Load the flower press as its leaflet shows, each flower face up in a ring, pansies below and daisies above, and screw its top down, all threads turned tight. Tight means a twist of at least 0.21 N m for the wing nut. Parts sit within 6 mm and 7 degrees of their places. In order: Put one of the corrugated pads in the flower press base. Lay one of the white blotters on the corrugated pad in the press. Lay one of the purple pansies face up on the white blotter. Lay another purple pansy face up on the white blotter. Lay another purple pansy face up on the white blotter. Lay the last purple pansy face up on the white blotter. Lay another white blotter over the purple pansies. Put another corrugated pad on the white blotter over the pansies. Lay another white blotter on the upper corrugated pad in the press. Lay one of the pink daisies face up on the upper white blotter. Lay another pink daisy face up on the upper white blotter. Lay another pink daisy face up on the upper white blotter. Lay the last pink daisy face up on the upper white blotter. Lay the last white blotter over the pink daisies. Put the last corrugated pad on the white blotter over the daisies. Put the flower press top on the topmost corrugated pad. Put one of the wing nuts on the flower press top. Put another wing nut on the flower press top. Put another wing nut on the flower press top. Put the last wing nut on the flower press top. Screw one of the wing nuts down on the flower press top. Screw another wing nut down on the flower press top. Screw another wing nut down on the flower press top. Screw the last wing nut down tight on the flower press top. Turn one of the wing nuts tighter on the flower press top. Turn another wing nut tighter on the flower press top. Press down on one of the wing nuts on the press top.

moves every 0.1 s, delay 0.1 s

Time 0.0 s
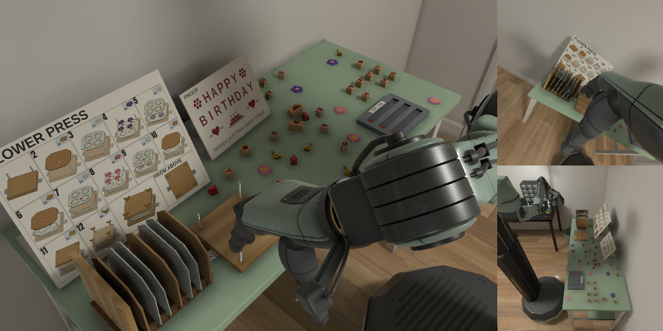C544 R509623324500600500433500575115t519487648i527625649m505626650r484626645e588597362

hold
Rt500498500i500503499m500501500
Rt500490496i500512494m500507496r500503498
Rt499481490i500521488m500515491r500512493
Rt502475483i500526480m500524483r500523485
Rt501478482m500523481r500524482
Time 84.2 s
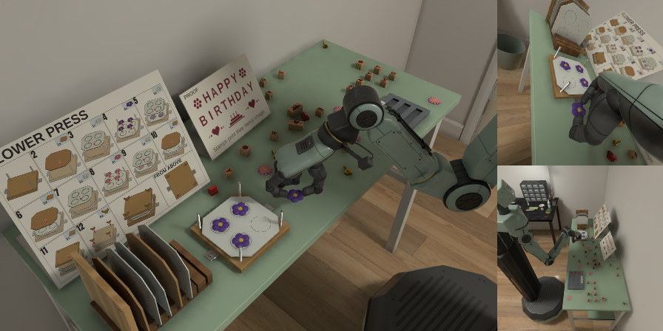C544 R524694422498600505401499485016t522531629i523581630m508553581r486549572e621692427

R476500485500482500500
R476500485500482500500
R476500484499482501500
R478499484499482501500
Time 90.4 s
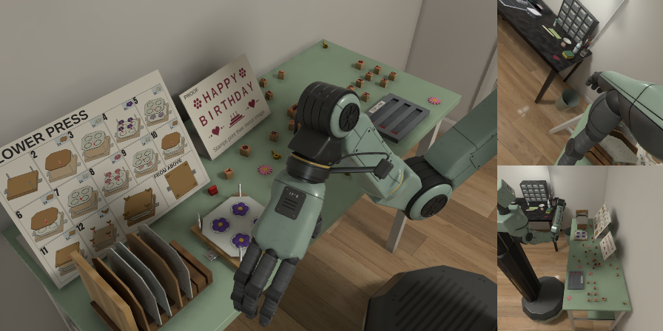C544 R516654343498600500451499413115t519464632i527649632m505650632r484649629e580661396

R508479457499494499500
R507482464499495499500
R505488476499497500500
R502494490
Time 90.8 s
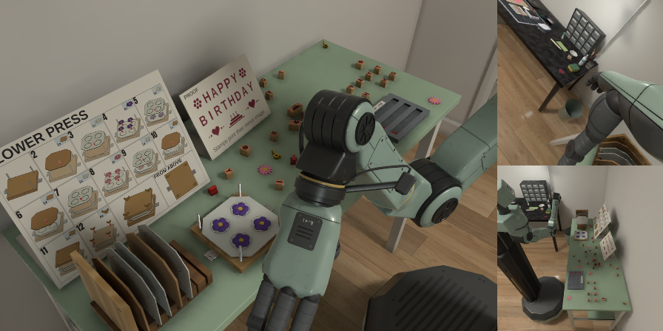C544 R520646324500600499459499409115t519463632i527648633m505649634r484649629e578652384

hold
hold
hold
B500500499
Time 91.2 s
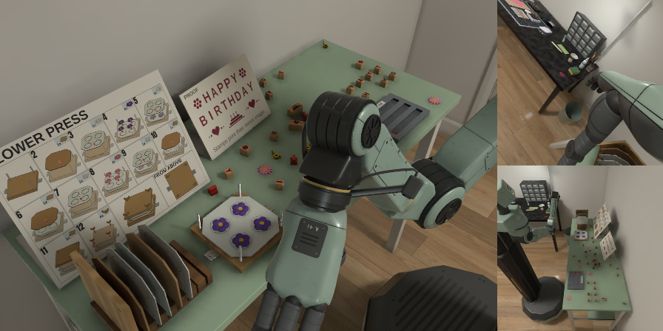C544 R520644322499600499460499408115t519463632i527648633m505649634r484649630e578650383

B500500494
B500500487
B500500480
B500500474
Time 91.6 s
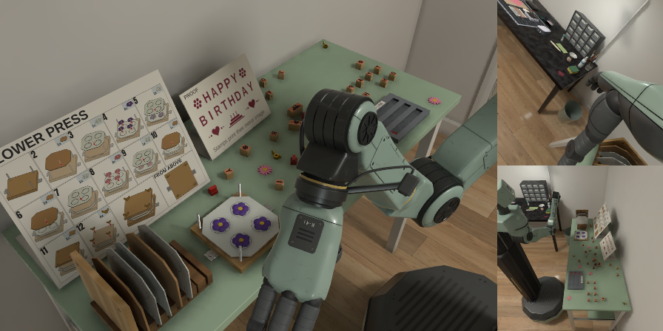C544 R518644324499600499458498409115t519463632i527648633m505649634r484649629e577650384

R500500501 B500500468
B500500463
B500500457
R500499501 B500500452
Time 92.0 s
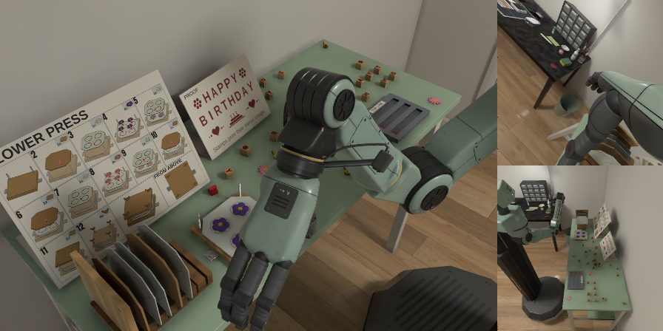C544 R510644341499600499448498414115t519463632i527648633m505649634r484649629e574650396

B500500447
R500500501 B500500444
B500500440
B500500437
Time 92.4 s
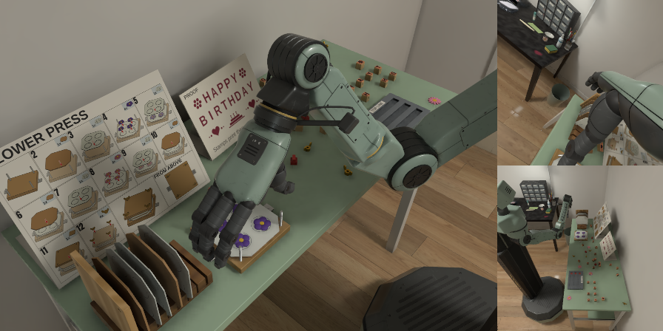C544 R500644368499600499435498424115t519463632i527648633m505649634r484649629e573650411

B500500435
B500500433
B500500432
B500500432
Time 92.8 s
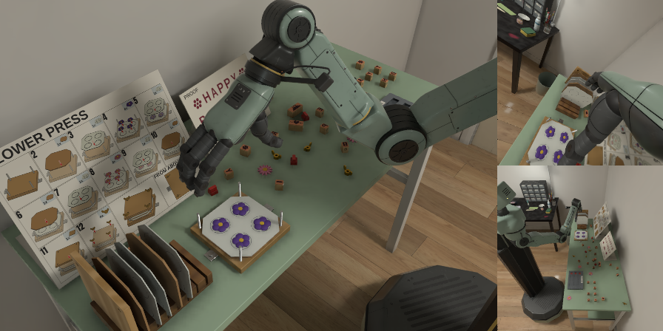C544 R495644397499600499423498437115t519463632i527648633m505649634r484649629e574650425

B500500432
B500500432
B500500434
B500500437
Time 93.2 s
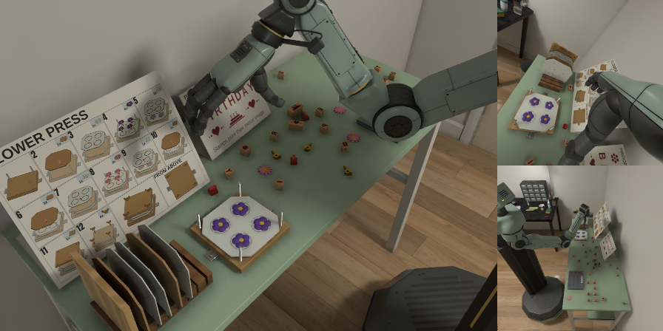C544 R496644437499600499410498456115t519463632i527648633m505649634r484649629e580650448

B500500439
B500500442
B500500447
B500500452
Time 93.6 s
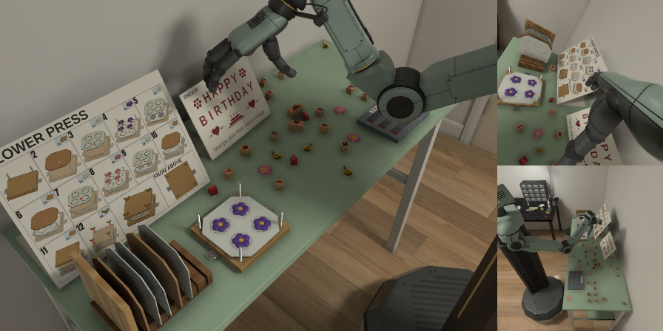C544 R503644467498600499404498474115t519463632i527648633m505649634r484649629e588651462

B500500456
B500500461
B500500466
B500500472
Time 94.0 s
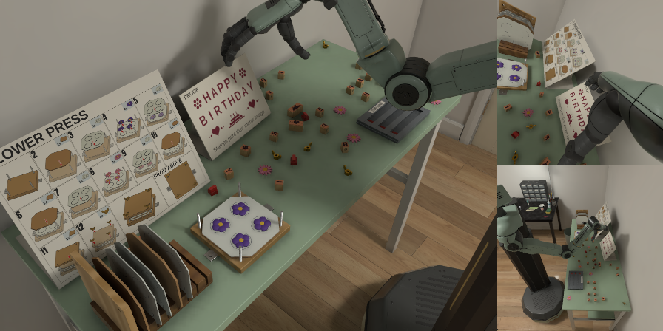C544 R512644488498600500401498486115t519463632i527648633m505649634r484649630e595651471

R500499499 B500500479
B500500486
R499500498 B500500492
B498500498
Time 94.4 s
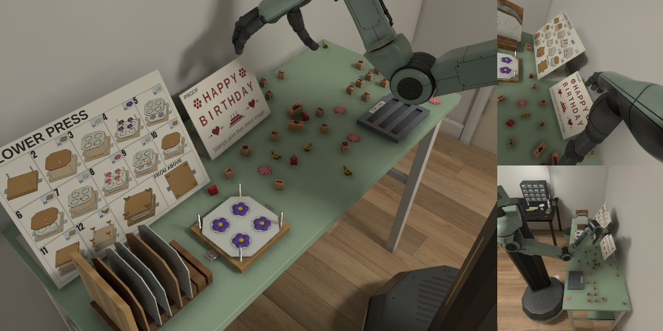C544 R516644496498600500400498492115t519463632i527648633m505649634r484649630e597650474

B493500500
B484500501
B475500500
B467500500
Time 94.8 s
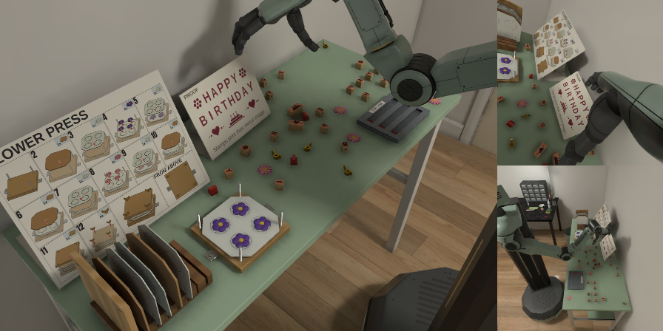C544 R515644492498600499400498492115t519463632i527648633m505649634r484649629e595651468

B459500500
B453500500
B448500500
B444500500
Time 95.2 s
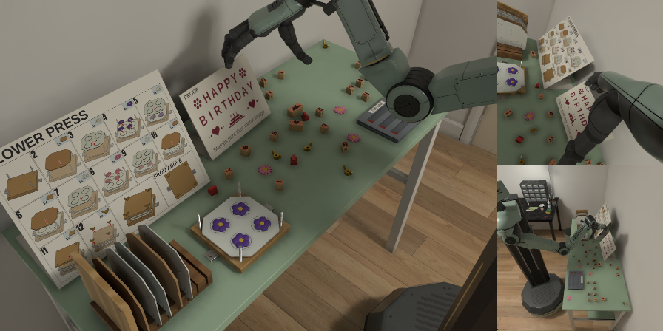C544 R509644477498600500400498492115t519463632i527648633m505649634r484649630e590651455

B441500500
B439500500
B439500500
B441500500
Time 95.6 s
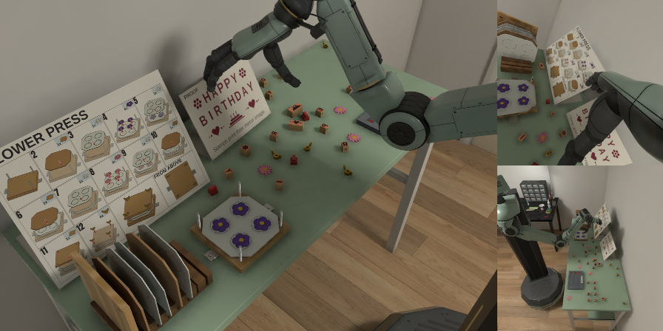C544 R500644453498600500400498492115t519463632i527648633m505649634r484649630e581651431

B443500500
B447500500
B453500500
B459500500
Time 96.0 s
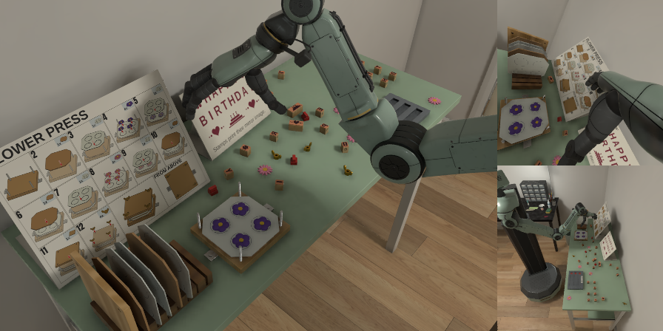C544 R491644427498600500400498492115t519463632i527648633m505649634r484649629e571651403

B466500500
B474500500
B483500500
B492500500
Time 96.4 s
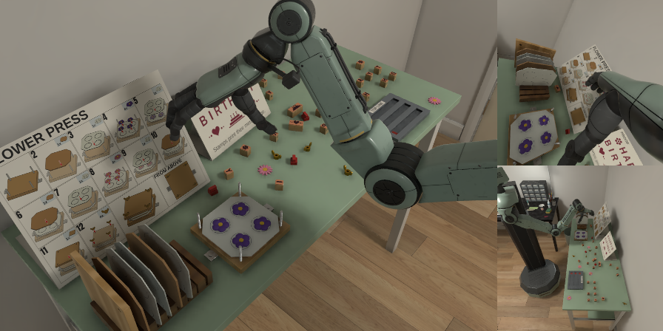C544 R486644414498600500400499492115t519463632i527648633m505649634r484649629e567651392

B498500505
B500500517
B500500531
R498500497500499500500 B500500542
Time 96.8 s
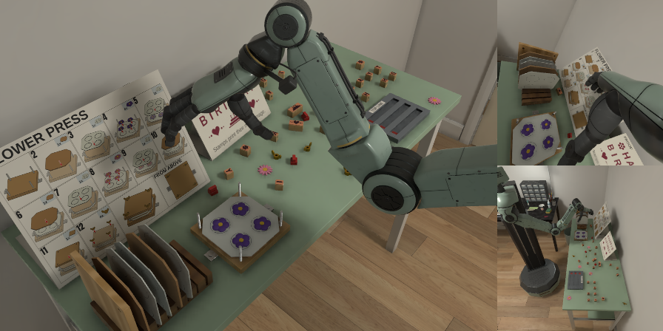C544 R483644408498600500401498489115t519463632i527648633m505649634r484649630e564651388

B500500550
B500500555
B500500555
B501500550
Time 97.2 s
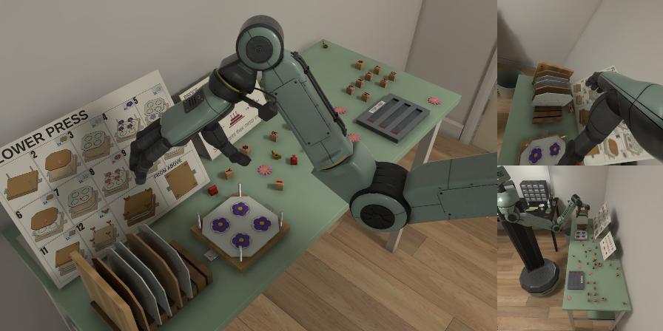C544 R473644387498600499403498475115t519463632i527648633m505649634r484649630e557650379

B500500542
B500500531
R501499501 B500500517
R501499502
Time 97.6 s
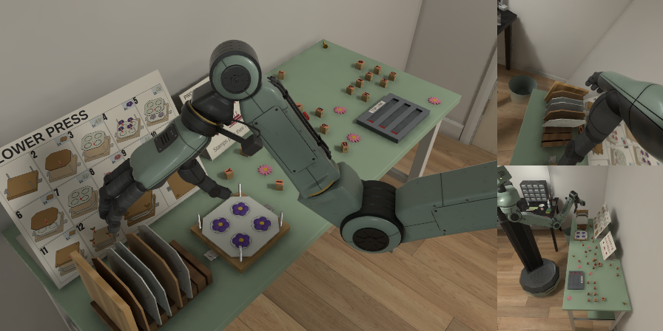C544 R467644366499600499407498463115t519463632i527648633m505649634r484649630e551650369

hold
hold
hold
hold
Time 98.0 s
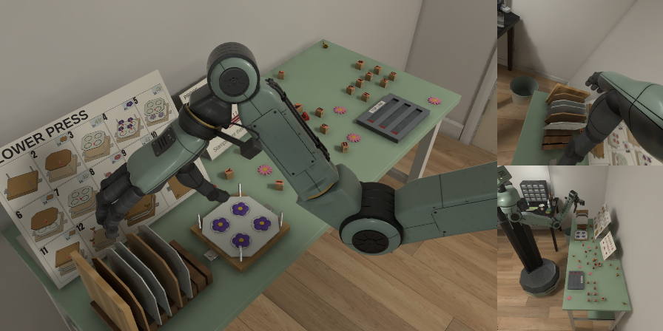C544 R467644365498600499408498462115t519463632i527648633m505649634r484649630e551650368

R501502503497502501500
R501506506493505502500
R501509508488507503500
R501511509486509503500
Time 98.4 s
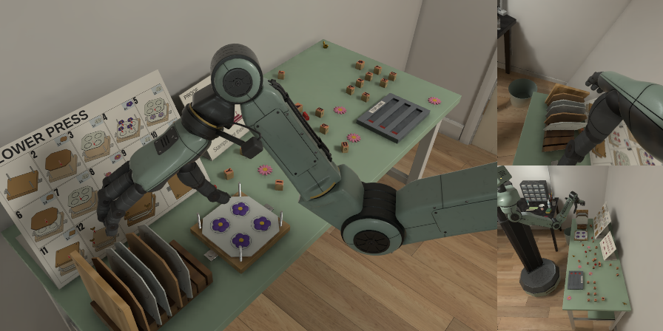C544 R467646366496600492406494467115t519463632i527648633m505649634r484649630e554654371

R502512511485510503500
R502514511484510504500
R502514510484510504500
R502513510485509504500
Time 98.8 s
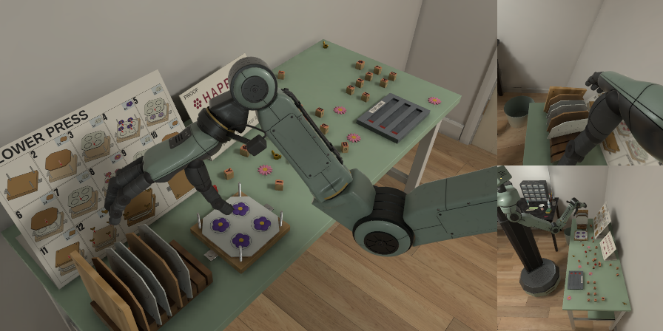C544 R467651370488595470403483484115t519463632i527648633m505649634r484649630e563663375

R502513510485509504500
R502514509484510503500
R502514510484510503500
R503514510484510504500
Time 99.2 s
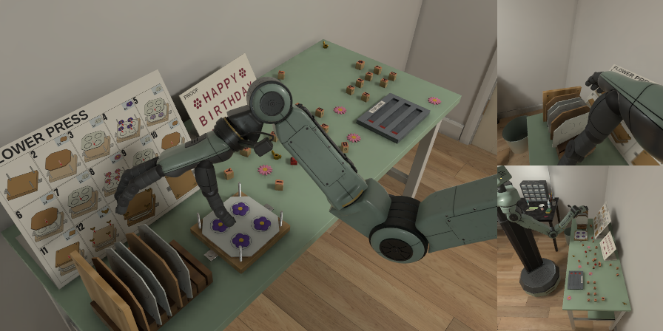C544 R468656373478585451403476503115t519463632i527648633m505649634r484649630e573671377

R503514510485510504500
R502515509485510503500
R501516507484509503500
R500517506484509503500
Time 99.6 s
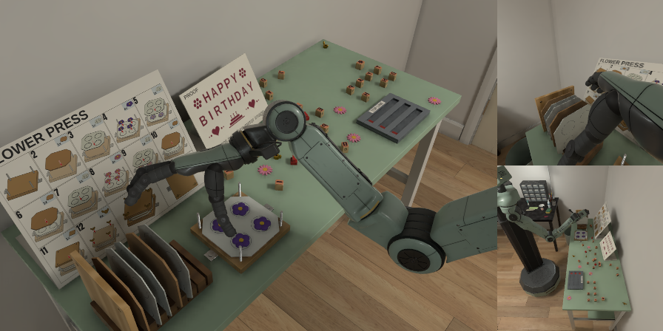C544 R468662377465570437406475523115t519463632i527648633m505649634r484649630e583679376

R500518507484509503500
R500518506484509503500
R500518504484510503500
R499518503484510502500
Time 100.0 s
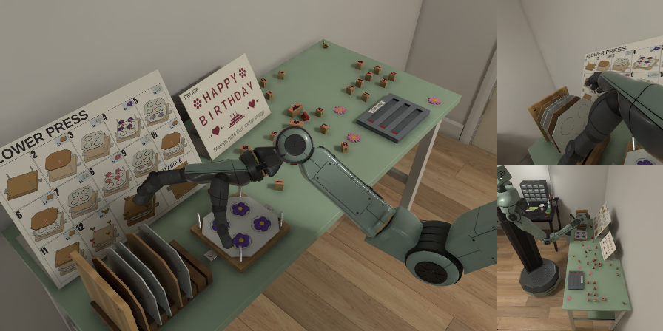C544 R467669379454551428412479542115t519463632i527648633m505649634r484649630e592685372

R499518503484509502500
R499517503484509503500
R499516502484509503500
R499514501484509502500
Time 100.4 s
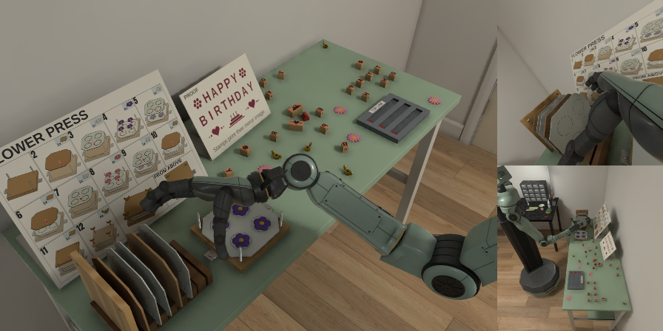C544 R466675380443534425418487556115t519463632i527648633m505649634r484649630e597688369

R499511501485508502500
R499507500488507502500
R497504497492505502500
R495501494496502501500
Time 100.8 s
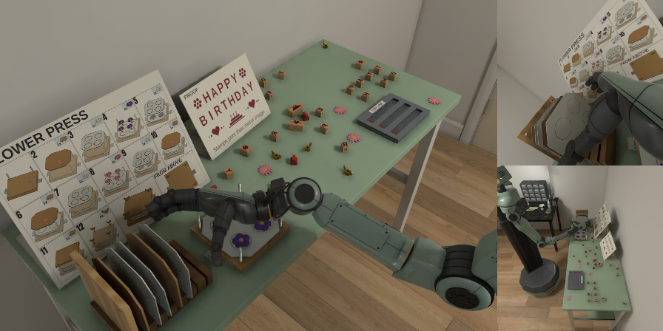C544 R465679381433514427427499568115t519463632i527648633m505649634r484649630e603691364

R496500495498501500500
hold
hold
hold
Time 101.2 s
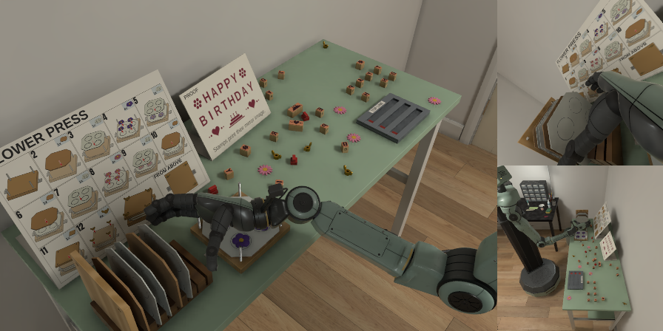C544 R464679379432512428428500569115t519463632i527648633m505649634r484649630e602691364

hold
R493500491
R487500483
R486500482
R490500487
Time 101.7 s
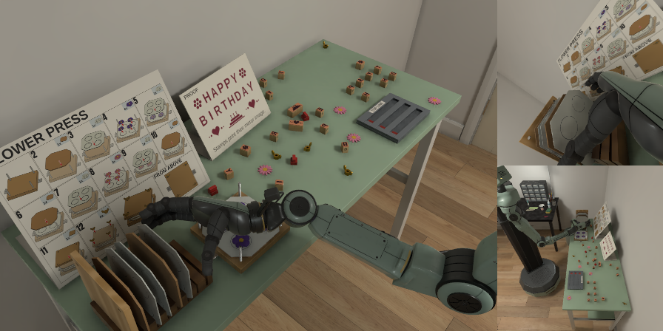C544 R461679375432512428427500569115t519463632i527648633m505649634r484649630e601690363

R495500493
hold
hold
hold
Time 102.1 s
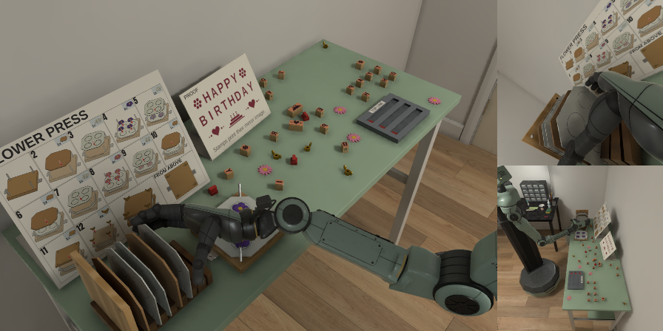C544 R458679372432512428428500569115t519463632i527648633m505649634r484649630e599690362

R499500499t500503503i500497503m501496503r500496503
R498500498t500508505i500493506m501492506r500493506
R499500498t500511507i500490508m500489508r500490508
Rt500510506i500489508m500489508r500490508
Ri500494504m500495504r500495504
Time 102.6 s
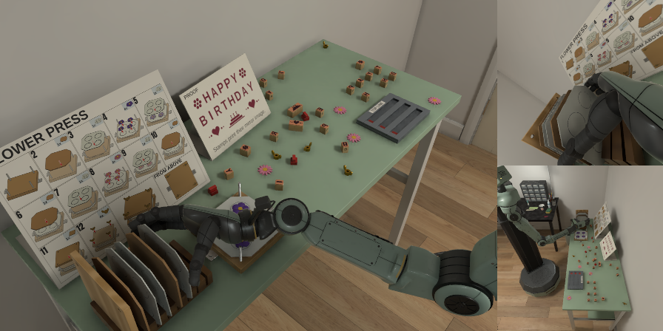C544 R458679371432512428428500569115t519470637i527642638m505642639r484643635e599690362

Rt500498500i500499500m500500499r500496503
Rt500497498i500499500r500498501
Rt500500499i500497500m500499498
Rt500503501i500493503m500495502r499497501
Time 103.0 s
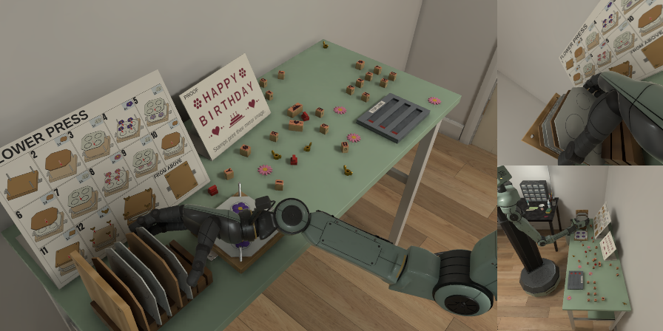C544 R458679371432512428428500569115t519470638i527639641m505639641r484637640e599690362

Rt500506503
R500499499
R500496499t500506502i500493503m500496502r500498501
R499492499i500492504
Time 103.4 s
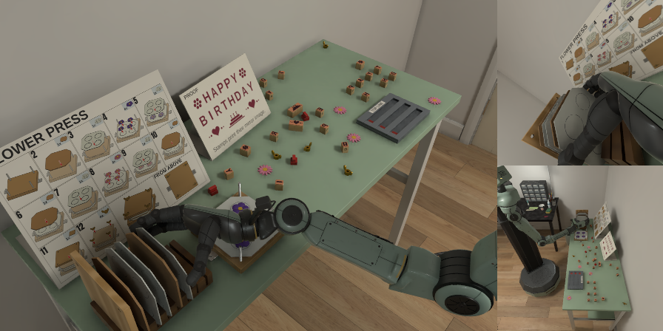C544 R458679371432512428428500569115t519473639i527637642m505638642r484636640e599690362

R499487500t501504501m500495502r501497501
R499482500r501496501
R500483500
R500484500t497503501
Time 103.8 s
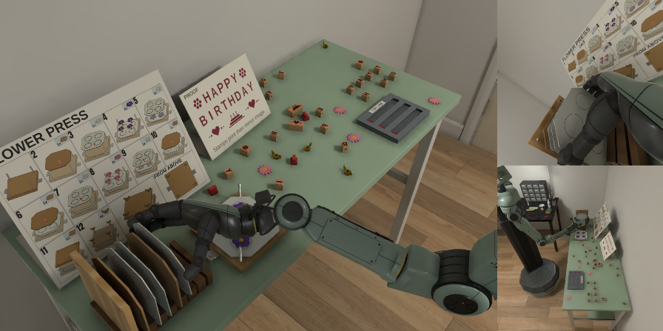C544 R458674371431512428428500569115t521474640i527638642m505638643r484636640e598689362

R500484501
R501486501501499500500t496503501r500499500
R504491504506499497500
R507496507511500493500
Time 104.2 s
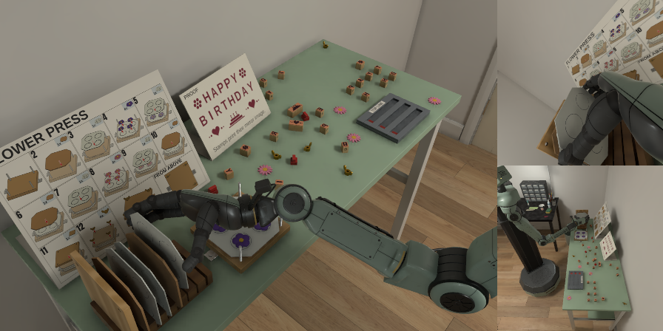C544 R458667371432514428427500568115t519474640i527638642m505638643r484634640e597688363

R509497509513500491500t500503500r500501500
R510497511514500489500
R510497512515500489500
R510497511515500489500
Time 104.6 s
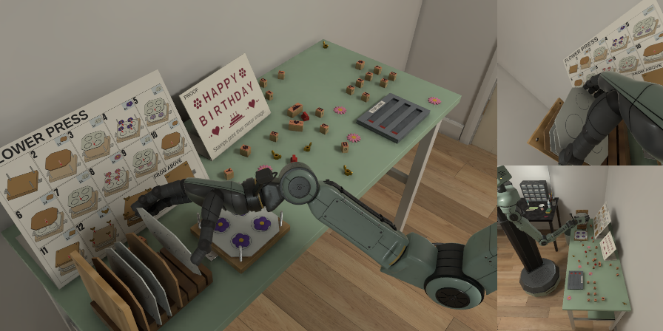C544 R462667376436538433427496568115t520475640i527638642m505638643r484635640e594687366

R510498510515500488500
R511499510515500488500
R511500511515500488500
R511502511514500488500t497502501i500490504m501494502
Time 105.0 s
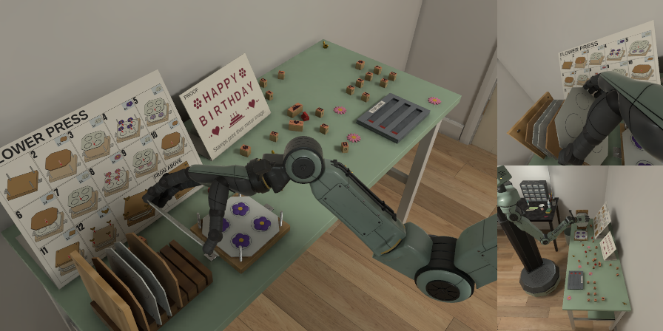C544 R467668381443559443427494568115t520475640i527638642m505638643r484635640e591685367

R511505510514501487500
R512508510513501487500
R512510511513500487500
R512512512513500486500
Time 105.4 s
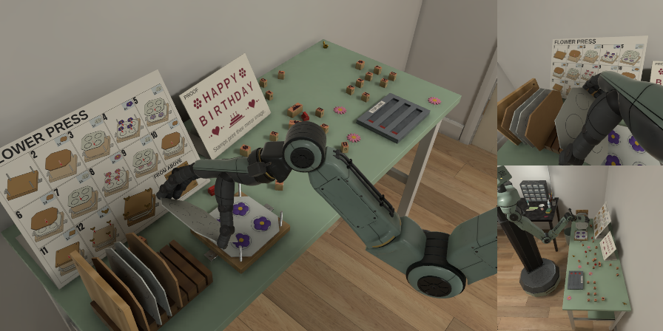C544 R473671387457581460427494568115t519474640i528638642m506638643r484635640e586682368

R512514511513501486500
R512514511513501486500t500502501m500495501
R512514511513501486500
R512514511513501486500
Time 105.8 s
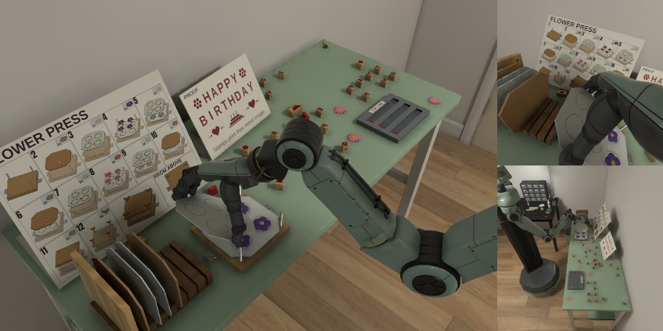C544 R479677392472593476427496568115t519474640i528637642m506638643r484635640e583681367

R512515511513500486500
R512514511512500486500
R511512510510501488500
R510510508509501490500
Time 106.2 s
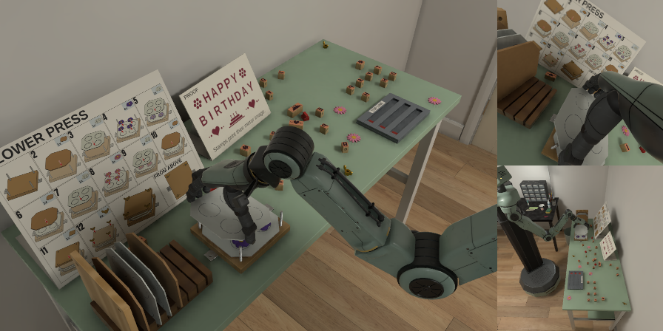C544 R485684398492600494426498568115t519473640i528637643m506637643r484635640e581680365

R508508506507501492500
R505506504505500494500
R502503502503500497500
hold
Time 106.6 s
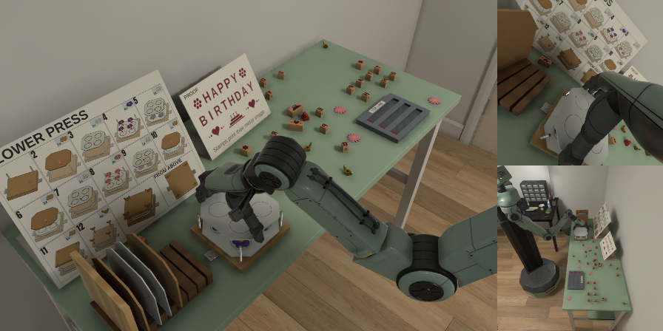C544 R489688402504600505427500569115t519473640i528637643m506637643r484635640e580680363

Rt500503500i499491503
hold
hold
R499502499502500499500
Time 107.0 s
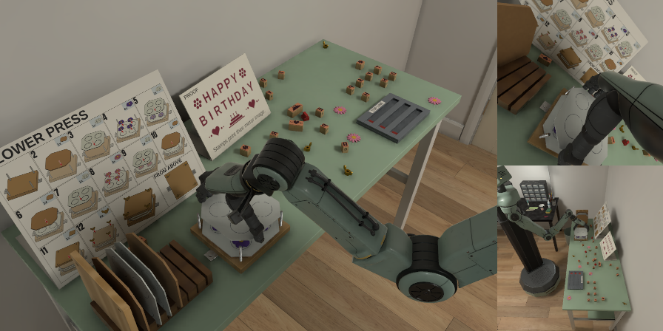C544 R489688402505600506427500569115t521474640i527637642m506637643r484635640e580680363

R498505499504501498500
R499510499
R500515499501500500500
R500518500
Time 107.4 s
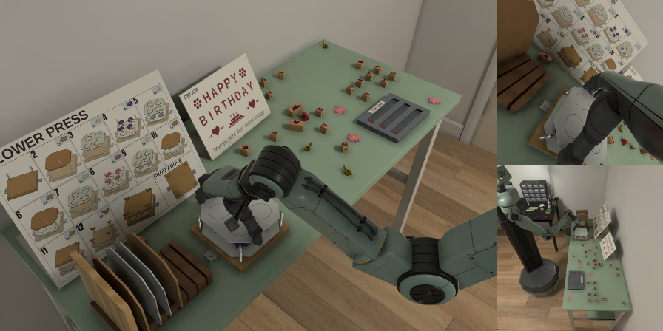C544 R489692402507599509428499569115t521474640i527637642m506637643r484635640e581681362

R500519500
R500516500
R500511500t497502501i500490504m500496501
R500505500
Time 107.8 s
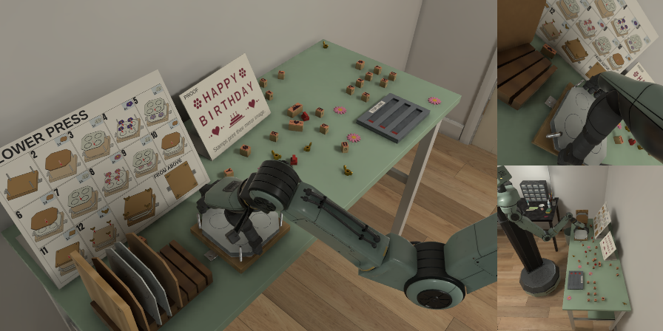C544 R488699402507599509428499569115t521474640i527637642m506638643r484635640e584682361

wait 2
Rt500502501i500492503m500497501
Rt499501500i500497501m500499500
Rt500500499i500501500m500501500
Rt499499499i500501499m500501499r500501499
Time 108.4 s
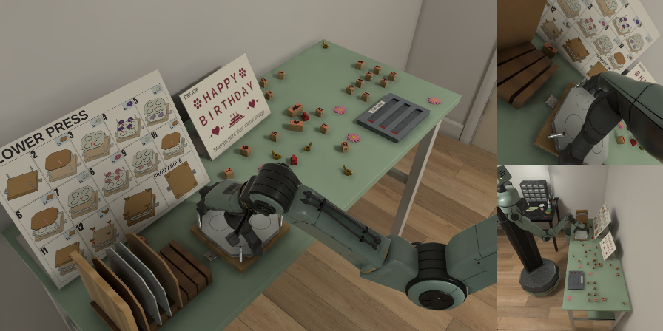C544 R488699402507599509428498569115t520473640i528638642m506639643r484635640e584683361

R500501500i500501499m500501499r500502499
R500501500t499498499r500502499
Rt499497498i500503498m500503497r500504498
Rt499493495i500508493m500506494r500508494
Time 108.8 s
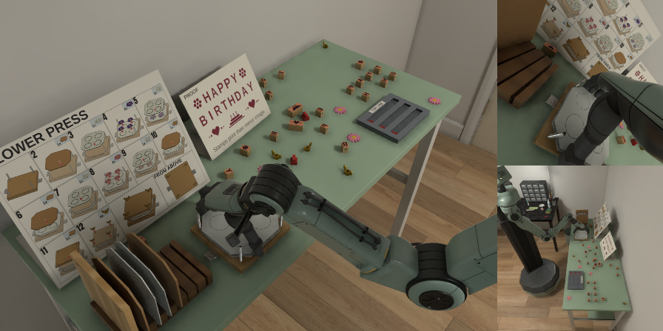C544 R488700402507599509428498569115t519471638i528640641m506640642r484637639e584683361

Rt501492492i500509491m500509492r500507494
Rt501495496i500507494r500507493
Rt501499498r500506495
Ri500501500
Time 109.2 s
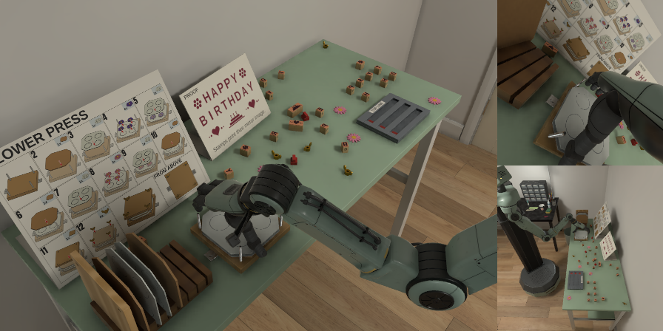C544 R488700402507599509428498569115t519463632i528649633m506649634r484646631e584683361

R500498500r500503498
R500488500
R500479500500500501500
R500481499495500505500
